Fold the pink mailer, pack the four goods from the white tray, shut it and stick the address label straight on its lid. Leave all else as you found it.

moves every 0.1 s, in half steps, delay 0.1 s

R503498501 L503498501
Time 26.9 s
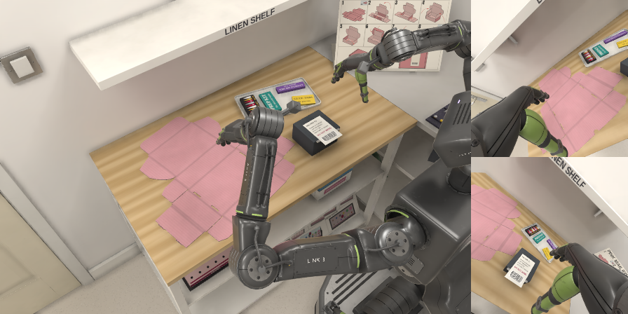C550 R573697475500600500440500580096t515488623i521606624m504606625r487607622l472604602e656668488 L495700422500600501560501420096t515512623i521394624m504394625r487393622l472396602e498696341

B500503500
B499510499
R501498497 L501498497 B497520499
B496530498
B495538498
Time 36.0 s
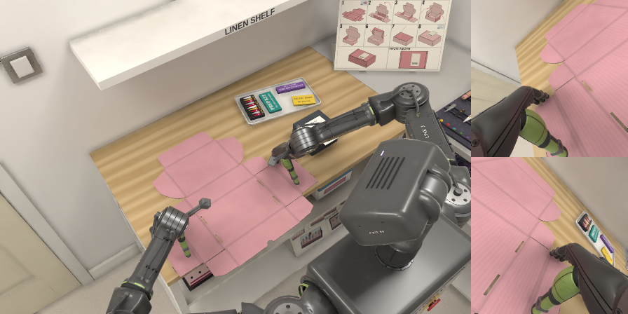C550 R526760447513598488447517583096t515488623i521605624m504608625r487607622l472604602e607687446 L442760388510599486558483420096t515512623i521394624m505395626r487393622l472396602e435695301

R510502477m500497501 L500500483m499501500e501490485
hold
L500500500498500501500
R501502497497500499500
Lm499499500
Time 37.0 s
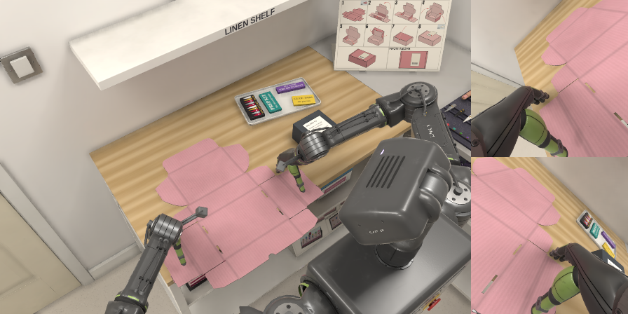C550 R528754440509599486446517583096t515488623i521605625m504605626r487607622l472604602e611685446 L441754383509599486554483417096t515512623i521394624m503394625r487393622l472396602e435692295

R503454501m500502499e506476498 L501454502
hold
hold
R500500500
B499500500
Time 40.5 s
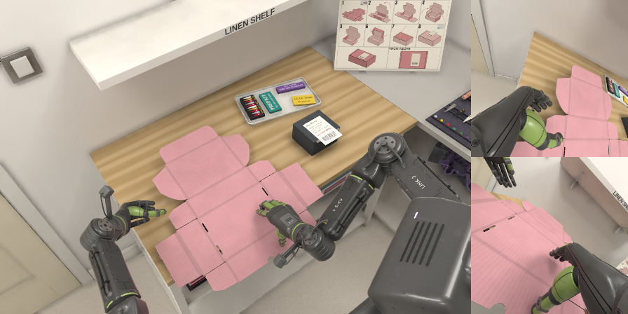C550 R511763401476591535449458575096t515488623i521604625m504607625r487607622l472604602e587700413 L428737406579542545561451438057t515490624i521418625m504417625r488417622l473418611e447704304

R502514499514500510500e486520490 L513538527519458448500m500499500l499496498
L518540525517462449500l499496498
Rt501500500 L534526532511476468500l499496498
L551508543504490488500t500502500l499497498
L558498551l499497498
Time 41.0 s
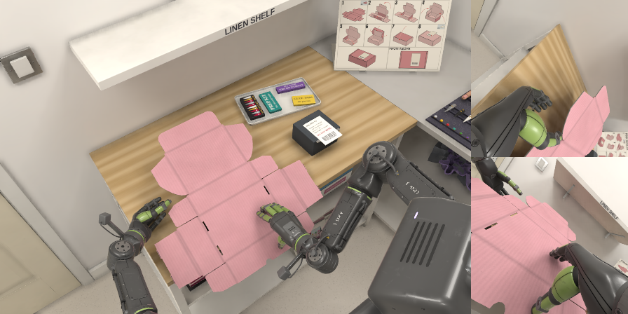C550 R511766401470584544452446569096t515488623i521604625m504607625r487607622l472604602e585704411 L432745416569499572554435448056t515488624i521418625m504417625r488417622l473418611e452719303

R503496501 L554498546l499497498
R500490504486502490500 L532496528501500502500l499496498
R497482508471502481500 L512496508l499496498
R497476508465500477500e520450514 Ll499496498
R497478508465500477500e518448513 L501498497l499496498
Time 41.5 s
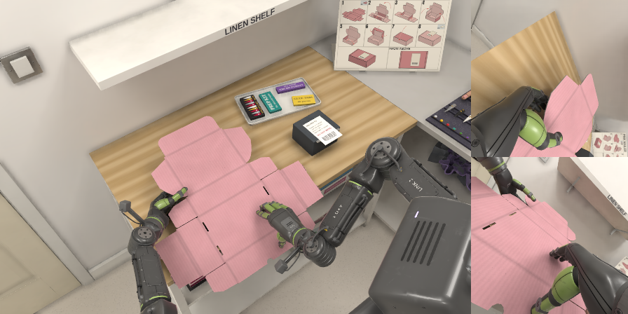C550 R511764401476590535449457575096t516487623i521604625m504607625r487607622l472604602e587701413 L442745426568499573555435448057t515489624i521418625m504417625r488417622l473418611e455720308

R498486507465500477500t500501500 Ll499497498
R498494505464500477500 Ll499497498
R498500505464500477500t499500500 Ll499497498
R500508504466500479500 Ll499496498
R501514502477500485500m500499501 Ll499496498
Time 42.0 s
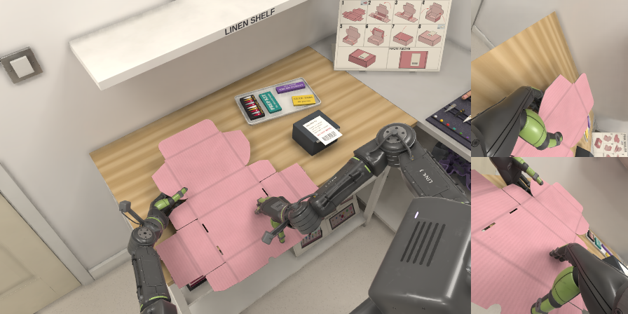C550 R510761402497600504444495583096t516488623i521604625m504607624r487607622l472604602e590691415 L442745426568499573555435448058t515489624i521416625m504417625r488417622l473418611e454720308

Rm500499502 Ll499496498
Li501503500l499496498
Rm501499503 Ll499497498
Li501504500l499497498
Ll499497498
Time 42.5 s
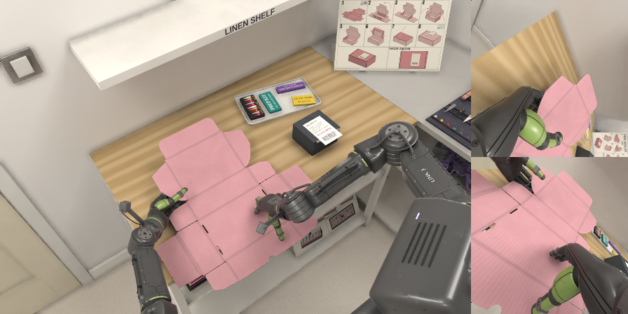C550 R510761402502600497444503583096t515488623i521604625m503606624r487607622l472604602e590690415 L442745426568499573555434448058t515489624i520415625m504417625r488417622l473418611e455720308

Ll499496498
Rm502500502 L507484495507504506500i501505500l499496498
L517454487520514520500l499496498e487498477
L526434477528522530500l499497498
Rm502501502 L534430466531524531500i501505500l499497498
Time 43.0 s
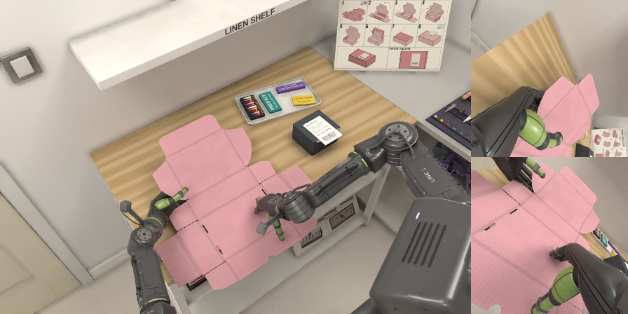C550 R510760403501600498444502583096t515488623i521604625m503606625r487607622l472604602e590690415 L443741424571499570556441442058t515489624i521416625m504417625r488417622l473418611e453720306

L540442453530524529500i501505500l499497498
L544452442528522530500i501505500l499496498
L547464433528520530500l500496498
L548480428528520528500l500496498
L547496427526520529500i500502500l500496497
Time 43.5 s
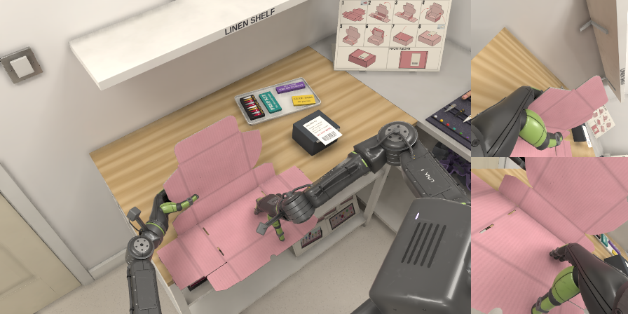C550 R510761402502600497444503583096t515488623i521604625m504605626r487607622l472604602e590690415 L454728410584505555554476419056t515489624i522419625m504417625r488417622l473417611e450724291

L546502425527518531500i499501500e506526436
Rm501502500 L546512425527518531500e510526436
Rm501503500 L545524427527516531500i499500500l499499499e518532440
L544536430527514531500i499498500l500500501
L541546433525514531500l500501501
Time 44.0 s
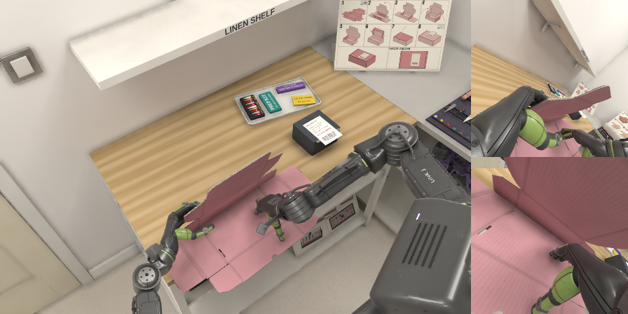C550 R510761402502600497444503583096t515488623i521604625m505605626r487607622l472604602e590690415 L467730390588518544542512410056t515489624i521420625m504417625r488415622l473414608e452731274

L532544449519510527500i500498500r500503500l500502501
Rm500503500 L516524475509506514500
Lr500504500
Li500499500r500506499
hold
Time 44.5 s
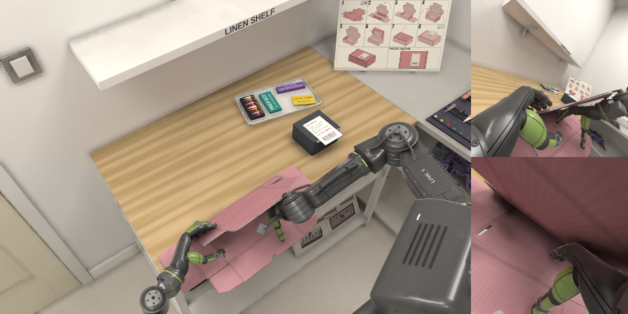C550 R510761402502600497444504583096t515488623i521604625m505606625r487607622l472604602e590690415 L473738379587528541532532411057t515489624i521418625m504416625r488414622l472414609e458737266

L493488515491494493500r500507499
L477456545476482481500
L456442570462476474500
Rm500503501 L441458582458478473500e451424563
L430486586459482477500r500501501l500499500e466434579
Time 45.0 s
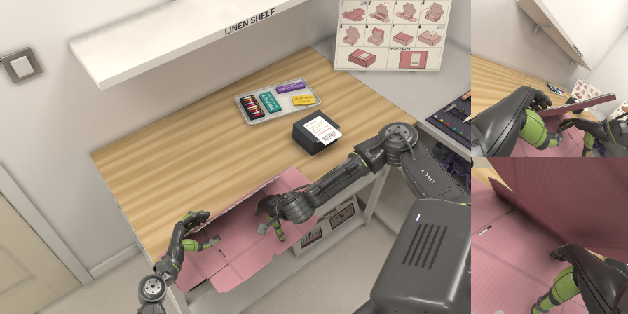C550 R510761402502600497444504583096t515488623i521604625m504606625r487607622l472604602e590690415 L468731387586525545543514411057t515489624i521417625m504417625r488419621l472415609e452730270

L422504583463484482500
L419522569466484489500r499499501
L420542548471486496500r500498500
L422556515473490508500r500497500
L423556472471496526500
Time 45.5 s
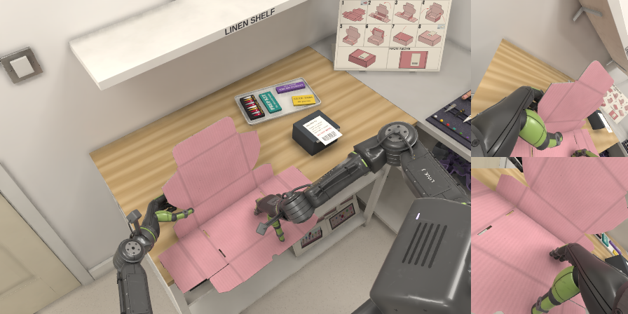C550 R510761402502600497444504583096t515488623i521604625m504606626r487607622l472604602e590690414 L447734406583527549555479419057t515489624i521417625m504417625r487419622l472414609e448719291

Rm500504500 L442552454476500533500
Rm500505500 L485556461486500525500
L530552472495502515500e494508462
L548534469498504511500
L553514459497508510500
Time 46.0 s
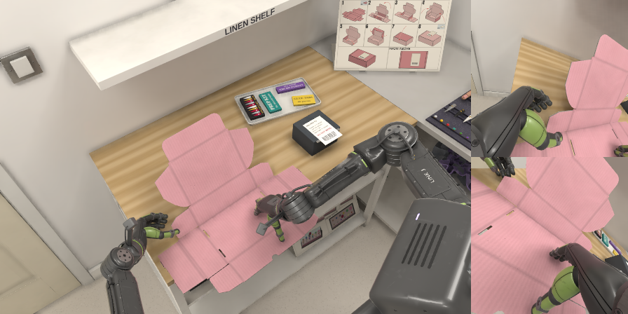C550 R510761402502600497444504583096t515488623i521604625m504606625r487607622l472604602e590690414 L438751398574551543560478423057t515489624i521417625m504417625r487417622l472414609e446716288

L554502452495510510500
L554494450493512511500
Rm500505500 L556488455492514512500i500502500
L557484470489518515500
L558482491486524520500i500503500
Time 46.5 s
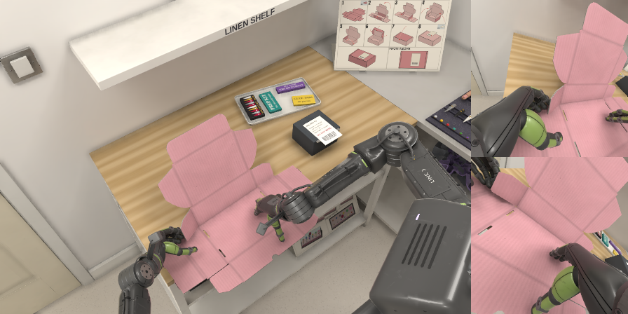C550 R510761402502600497444504583096t515488623i521604625m504606625r487607622l472604602e590690415 L452753385572560534555480419058t515489624i521415625m504417625r487417622l472414609e443713274

L556482513485526523500
L555484533487524522500i500503500e497478559
L548488546491522521500
L538490556492518518500
L528494551494512513500
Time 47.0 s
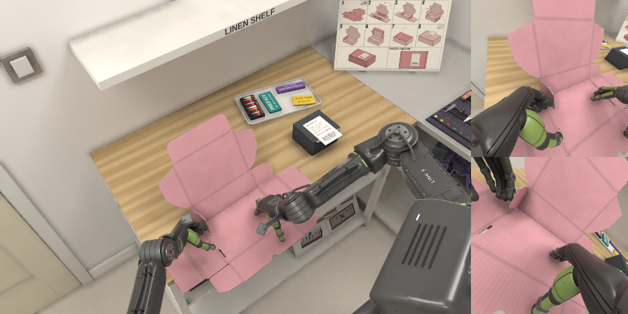C550 R510761402502600497444504583096t515488623i521604625m504607625r487607622l472604602e590690415 L465750388563576512542479411057t515489624i521419625m504417625r487417622l472414609e442707284

L513496529
Li501499500
Li501498500
hold
Li500498500
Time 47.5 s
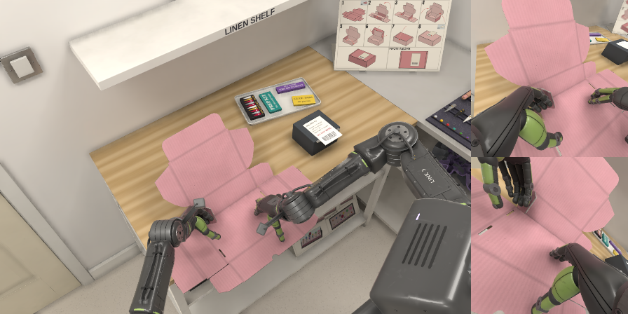C550 R510761402502600497444504583096t515488623i521604625m504606625r487607622l472604602e590690415 L468749395559580507538479410057t515489624i521419625m504417625r487417622l472414609e444706293

L503500501
L504484505498514507500
L509458514497536520500i500498500
L515448518499552530500
R507514502494500496500 L518462519499556532500
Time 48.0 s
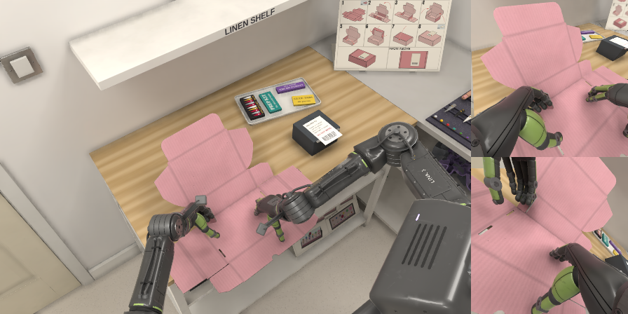C550 R510761402502600497444504583096t515488623i521604625m504606625r487607622l472604602e590690415 L469745395554584499528481406057t515489624i521417625m504417625r487417622l472414609e444704297

L519480516502558529500i500501500
L520494514506560528500
R515492494506492504500e514490503 L523500509508560527500e517490539
R530452482527478520500e542474510 L523502509511562524500e516492530
R536428471543468533500m500499500 L523504509514562520500e516496530
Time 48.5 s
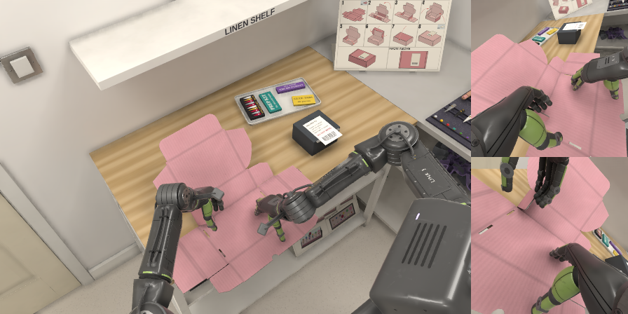C550 R511761402501600498442502581096t515488623i521604625m504610625r487607622l472604602e591690415 L472741399523596481480485403057t515489624i521417625m504417625r487417622l472414609e449700310

R539442455545466541500m500496500 L524510506517562517500
R538468449542468544500 L520530507520560514500
R537484450537470546500 L512564510523556509500
R534492455533472547500e552556497 L508584510521550505500
R534500459531472548500e553556493 L504574505513530501500
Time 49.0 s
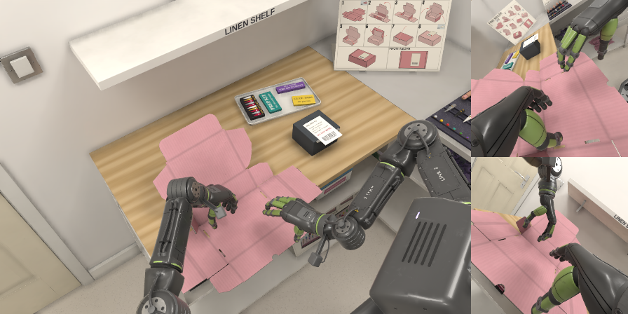C550 R519748393461587530431451553096t515488623i521604625m504607625r487607622l472604602e606694416 L476749402499600491433493427057t515489624i521417625m504417625r487417622l472414609e453704316

R533506462529472547500e551558487 L503554501507510502500
R529530470526472546500e546568480 L501538497503502501500
R524560478522470547500e551584472 L501528497
R499566503515476533500e542578469 L499528496
R464546535e516548479 L498528494i500498501
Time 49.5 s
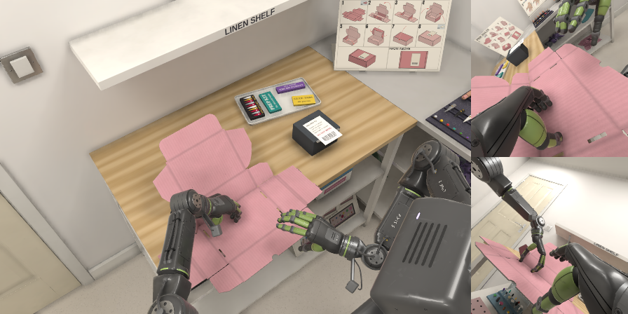C550 R525752385422552533452415521096t515488623i521604625m504607625r487607622l472604602e620711412 L477761404498600500423498436055t515489624i521419625m504419625r487417622l472414609e456711317

R460522541e497518493 Lm500496501
R480508520 Li499496501
Lm500495501
Li499496501
R500498500 Li499495501m500495501
